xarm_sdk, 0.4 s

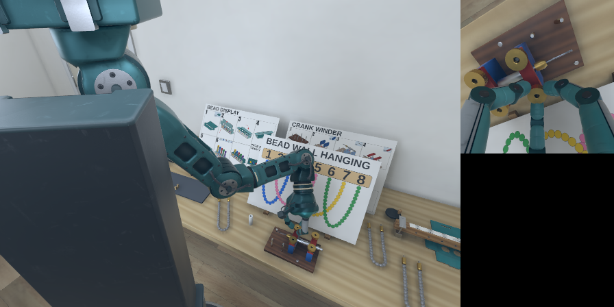R 161 -422 82, 0 0 -100, 100 0 0, 20, tips 0 -18 152, 15 9 152, -16 9 153. Base. Camera -343 -175 738, 83 -4 -56, -7 -100 -3
arm.set_servo_cartesian([160.6, -422.2, 81.5, -180.0, 0.0, 90.2])
arm.set_gripper_position(113)
arm.move_thumb(0.0, -18.3, 152.1)
arm.move_index(15.0, 8.7, 152.3)
arm.move_middle(-16.3, 9.4, 152.8)
base.move(0.0, 0.0, 0.0)

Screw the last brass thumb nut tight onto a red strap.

arm.set_servo_cartesian([160.4, -422.9, 81.5, -180.1, 0.0, 106.9])
arm.set_gripper_position(135)
arm.move_thumb(0.0, -20.8, 152.3)
arm.move_index(16.5, 9.0, 152.6)
arm.move_middle(-18.8, 10.7, 152.9)
base.move(0.2, 0.0, 0.0)
